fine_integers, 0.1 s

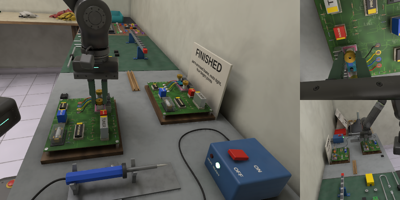R 431 129 73, 0 0 -100, -97 -24 0, 19. Base. Camera 613 -329 361, -7 86 -51, 99 12 7
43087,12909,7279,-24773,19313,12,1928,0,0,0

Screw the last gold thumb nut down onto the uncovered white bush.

43060,12905,7322,-19479,24656,12,30,-1,7,3
